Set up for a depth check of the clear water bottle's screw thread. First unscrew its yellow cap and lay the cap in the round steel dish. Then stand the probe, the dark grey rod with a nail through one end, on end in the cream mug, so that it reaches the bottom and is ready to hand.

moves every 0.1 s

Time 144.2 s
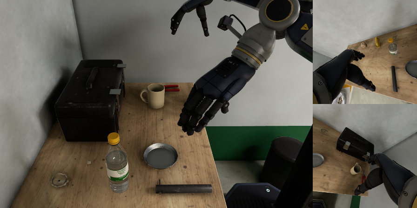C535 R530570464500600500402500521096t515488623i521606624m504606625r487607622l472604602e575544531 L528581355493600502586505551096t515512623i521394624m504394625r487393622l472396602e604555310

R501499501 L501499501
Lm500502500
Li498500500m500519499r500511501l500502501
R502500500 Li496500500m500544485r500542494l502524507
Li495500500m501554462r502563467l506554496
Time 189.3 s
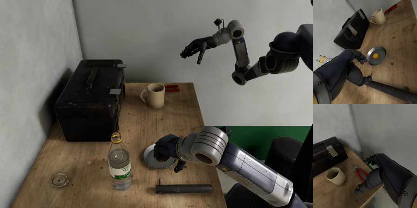C535 R541620521444571456438500579096t515490624i521603625m504603625r488604621l472603603e618653542 L512643377489599510554514417049t515485624i524421625m506421625r490460566l479461560e591635324

L505504486492525505500
L505504486492524505500
L505505487492523504500
L505505488493521503500e494489500
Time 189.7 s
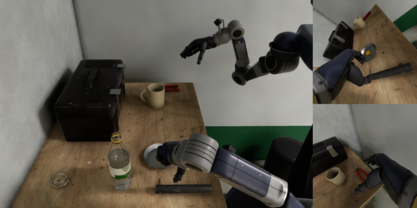C535 R541620521444571456438500579096t515490624i521603625m504603625r488604621l472603603e618653542 L513645370485599503520506402049t515485624i524421625m506421625r490460566l479461560e588632325

L504504490494519503500e495489500
L503503492496514503500
L503502495497508502500
L502501498498504500500
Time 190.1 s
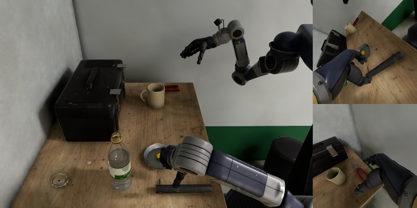C535 R541620521444571456438500579096t515490624i521603625m504603625r488604621l472603603e618653542 L514647367482598500502501400049t515485624i524421625m506421625r490460566l479461560e587629325

L501500499
L501500500500500500500
hold
hold
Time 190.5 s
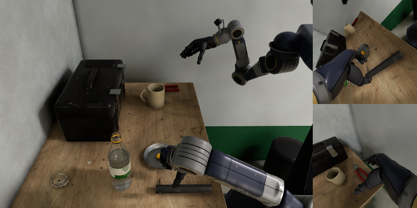C535 R541620521444571456438500579096t515490624i521603625m504603625r488604621l472603603e618653542 L514647367482598500501500400049t515485624i524421625m506421625r490460566l479461560e587628325

L501502500
L500506500
L499511499
L498516499
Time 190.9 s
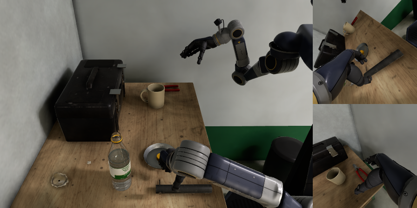C535 R541620521444571456438500579096t515490624i521603625m504603625r488604621l472603603e618653542 L514650367482598500501500400049t515485624i524421625m506421625r490460566l479461560e587630325

L498519500
L498520500
L499518500
L499514500
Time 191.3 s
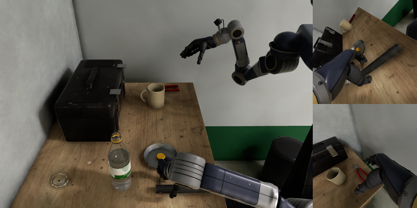C535 R541620521444571456438500579096t515490624i521603625m504603625r488604621l472603603e618653542 L513659367482598500501500400049t515485624i524421625m506421625r490460566l479461560e588634326

L499508500
L500505500499500500500
hold
hold
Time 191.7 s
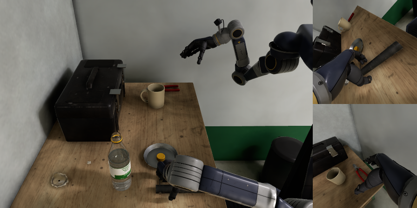C535 R541620521444571456438500579096t515490624i521603625m504603625r488604621l472603603e618653542 L512661367482598499501500400049t515485624i524421625m506421625r490460566l479461560e588636327

L501499499
hold
Lt500497500i500503500m500503500
Lt500495500i500505500m500505500
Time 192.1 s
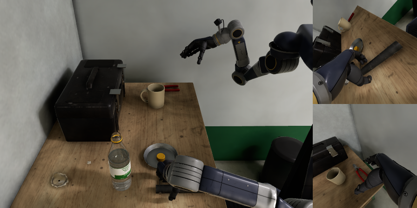C535 R541620521444571456438500579096t515490624i521603625m504603625r488604621l472603603e618653542 L512661367482598499501500400046t515484624i524422625m506422625r490460566l479461560e588635327

hold
Lt500496500i500505500m500504500
Lt500497500i500504500m500504500
Lt500497500i500504500m500504500
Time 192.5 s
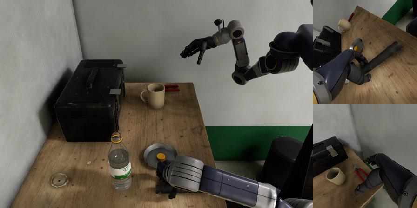C535 R541620521444571456438500579096t515490624i521603625m504603625r488604621l472603603e618653542 L512661367482598499501500400036t515479624i524428625m506428625r490460566l479461560e588635327

Lt500497500i500504500m500504500
Lt500497500i500504500m500504500
Lt500497500i500504500m500504500
Lt500497500i500504500m500504500
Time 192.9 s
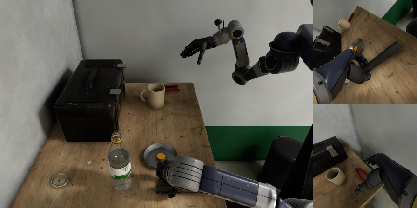C535 R541620521444571456438500579096t515490624i521603625m504603625r488604621l472603603e618653542 L512661367482598499501500400027t515475624i524433625m506433625r490460566l479461560e588635327

Lt500497500i500504500m500504500
Lt500497500i500504500m500504500
Lt500501500i500502500m500505500
Lt500491498i499504499m500504499r500500499l500500499
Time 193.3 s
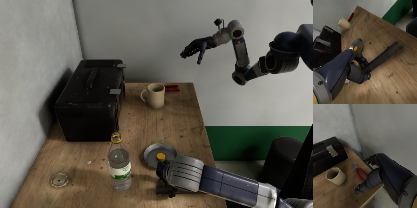C535 R541620521444571456438500579096t515490624i521603625m504603625r488604621l472603603e618653542 L512661367482598499501500400024t515475624i524436625m506437626r490460566l479461560e588635327

Lt502478494i499509497m500508496r500500497l501500497
Lt503468488i498513495m499512493
L501499500t503470489r500500497l501500497
L501495500t503470489i498515495m499515494r500500497
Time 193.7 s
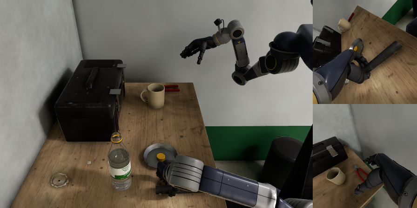C535 R541620521444571456438500579096t515490624i521603625m504603625r488604621l472603603e618653542 L512661367483598499501500400020t515472624i523436625m506437625r490460563l479461556e588635327

L501489501i498516495r500500497l500500498e498492498
L501480504500500501500r500500497l500500498e497489497
L500472509501500503500e495489499
L499466519501501507500r500499497l500499498e494490501
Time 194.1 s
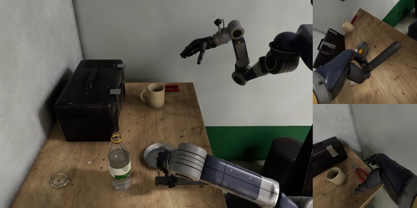C535 R541620521444571456438500579096t515490624i521603625m504603625r488604621l472603603e618653542 L512651370479598500501500400020t515472624i523437625m506437625r490460560l479461554e587632326

L499463528501502510500e493492503
L498463538501502513500e491493505
L496465546501502516500r500499498l500499498e489494508
L496467549502502517500e488495510
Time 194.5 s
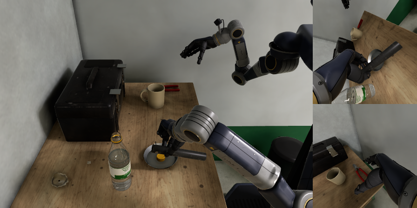C535 R541620521444571456438500579096t515490624i521603625m504603625r488604621l472603603e618653542 L509635388459591502498501400020t515472624i523437625m506437625r490459557l478459552e583628328

L496469550502502517500e487496512
L496470551502502518500r499499499l500499499e485495515
L495472552502502519500e485495516
L495474553502503519500e484495519
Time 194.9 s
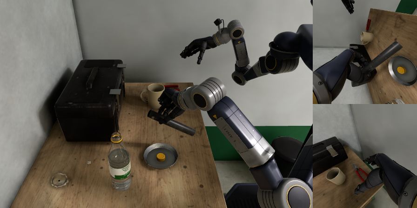C535 R541620521444571456438500579096t515490624i521603625m504603625r488604621l472603603e618653542 L505622411436576506494503400020t515472624i523437625m506437625r490458556l478458550e576625334

L495476554502503519500e484495520
L495478554502502520500
L495480554502502520500
L495482556502503520500
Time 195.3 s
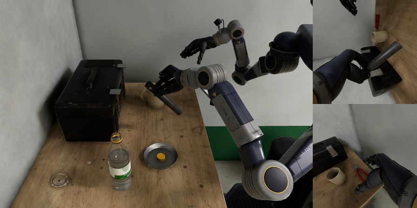C535 R541620521444571456438500579096t515490624i521603625m504603625r488604621l472603603e618653542 L502611436416554510490503401020t515472624i523437625m506437625r490458556l478458550e569623345

L494485556502503520500
L493488556502502520500
L493490557502502520500
L492493558502503519500
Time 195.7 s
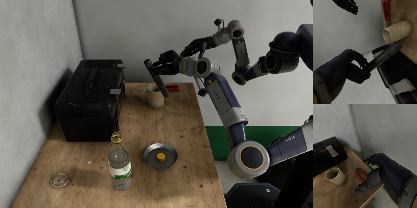C535 R541620521444571456439500579096t515490624i521603625m504603625r488604621l472603603e618653542 L498605462405527515485502401020t515472624i523437625m506437625r490458556l478458550e562624361

L492496557501502516500e493502544
L493497551501501512500
L494498544501501509500
L495500531501501506500
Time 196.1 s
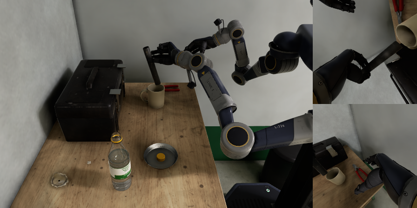C535 R541620521444571456439500579096t515490624i521603625m504603625r488604621l472603603e618653542 L494603485402511517483500402020t515472624i523437625m506437625r490458556l478458550e560624380

L497500519500500504500
L498501508
hold
L500500498t502470488r500499500
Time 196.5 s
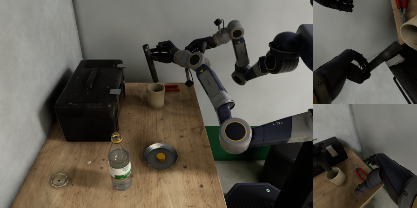C535 R541620521444571456438500579096t515490624i521603625m504603625r488604621l472603603e618653542 L493603488402508517483500401020t515472624i523437625m506437625r490458556l478458550e560624385

hold
hold
hold
L501499498
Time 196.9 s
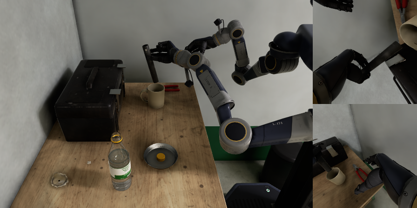C535 R541620521444571456438500579096t515490624i521603625m504603625r488604621l472603603e618653542 L493603488402509517483500401020t515472624i523437625m506437625r490457556l478458550e560624385

hold
L501499498
hold
hold
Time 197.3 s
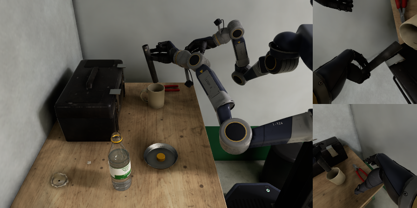C535 R541620521444571456438500579096t515490624i521603625m504603625r488604621l472603603e618653542 L493603488402509517483499401020t515472624i523437625m506437625r490457556l478458550e560624385

L502503499
L503508498
L504515498501501500500
L505522498
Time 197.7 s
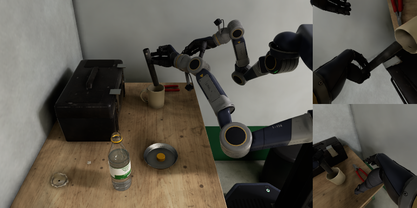C535 R541620521444571456438500579096t515490624i521603625m504603625r488604621l472603603e618653542 L494609488402508518482500402020t515472624i523437625m506437625r490457556l478458550e561627384

L504527497
L504530497
L503530498
L502529499
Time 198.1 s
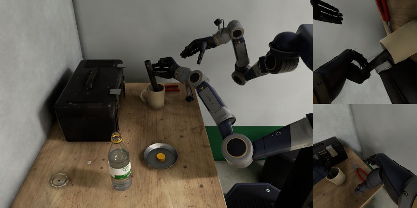C535 R541620521444571456438500579096t515490624i521603625m504603625r488604621l472603603e618653542 L495622487402508518482500402020t515472624i523437625m506437625r490457556l478458550e565637383

L501525499
L500521499
L500516499
L500511499
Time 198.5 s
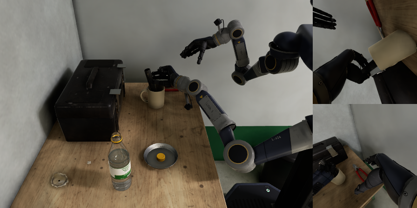C535 R541620521444571456438500579096t515490624i521603625m504603625r488604621l472603603e618653542 L495631487402509518482500402020t515472624i523437625m506437625r490457556l478458550e568644383

L501507499
L501504499t502471489m500515493
hold
hold
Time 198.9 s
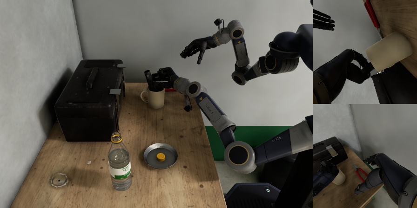C535 R541620521444571456438500579096t515490624i521603625m504603625r488604621l472603603e618653542 L495632487402508518482500402020t515472624i523437625m507437625r490457556l478458550e569645383

Lt501478493i499512496m499511495
L502499499t500492498i500504499m499504499
Lt500501500i500499500m500499500
L502499499t500502500i499498500m500498500
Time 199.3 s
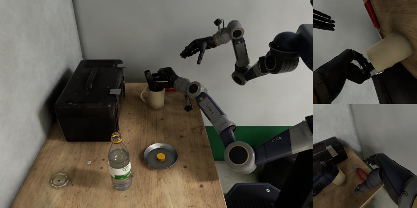C535 R541620521444571456438500579096t515490624i521603625m504603625r488604621l472603603e618653542 L495633487402509518482500402024t515474624i524435626m507435626r490457556l478458550e569645383

L502498499t500502500i499497500m500497500
L503498499t500503500i500496500m500496500
Lt500510500i500489500m500488500r500502504l500502504
L502499498t500514500i500485500m500485500r500501503l500501503
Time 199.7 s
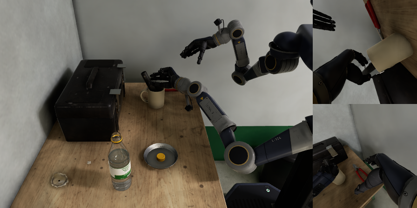C535 R541620521444571456438500579096t515490624i521603625m504603625r488604621l472603603e618653542 L496632487402509518482500402039t515481624i523427626m507426626r490458558l478459553e569645383

L505498498t500511500i500488500r500502506l501502505
L509498497r500500504l501501502
L515496496r500500504l500500502
L520494495500500499500r500500502l500500502
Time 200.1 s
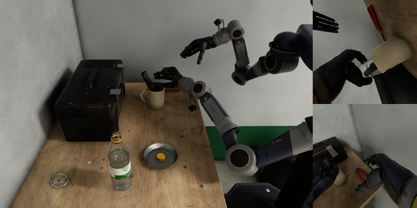C535 R541620521444571456438500579096t515490624i521603625m504603625r488604621l472603603e618653542 L500631486402509518482500402056t515489624i523418626m507418626r490459563l478460556e570647382

L527489494499500496500r500500502
L532482493499500493500r500500502
L535472493498500489500t500499500l501500502
L535466492497500485500r500501501
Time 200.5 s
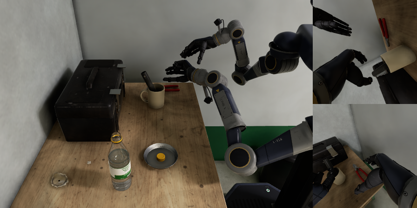C535 R541620521444571456438500579096t515490624i521603625m504603625r488604621l472603603e618653542 L514622484404522518482500402056t515489624i523418626m507418626r490459565l479461558e568644380

L533466493497500484500r500501501
L529469494497500485500
L522476496498500489500
L515485497499500493500
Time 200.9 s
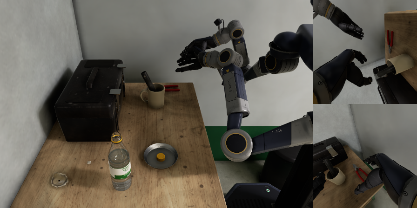C535 R541620521444571456438500579096t515490624i521603625m504603625r488604621l472603603e618653542 L526612482410541517482500402056t515489624i523418626m507418626r490460566l479461559e563633384

L507492498
hold
L501499499
hold
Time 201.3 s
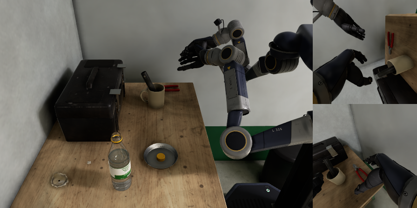C535 R541620521444571456438500579096t515490624i521603625m504603625r488604621l472603603e618653542 L527611481411542517482500402056t515489624i523418626m507418626r490460566l479461559e562631385

hold
hold
hold
hold
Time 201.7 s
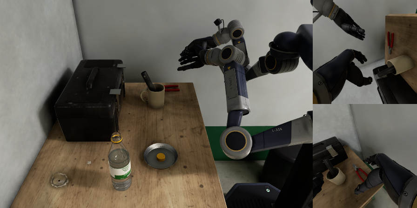C535 R541620521444571456438500579096t515490624i521603625m504603625r488604621l472603603e618653542 L527611481411542517482500402056t515489624i523418626m507418626r490460566l479461559e562631385

hold
hold
hold
hold
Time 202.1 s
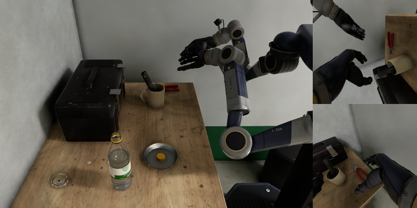C535 R541620521444571456438500579096t515490624i521603625m504603625r488604621l472603603e618653542 L527611481411542517482500402056t515489624i523418626m507418626r490460566l479461559e562631385

hold
hold
hold
hold
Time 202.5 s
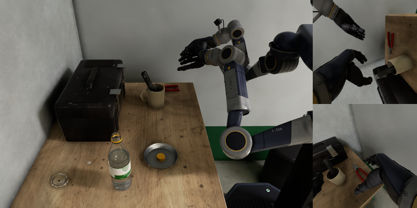C535 R541620521444571456438500579096t515490624i521603625m504603625r488604621l472603603e618653542 L527611481411542517482500402056t515489624i523418626m507418626r490460566l479461559e562631385

done
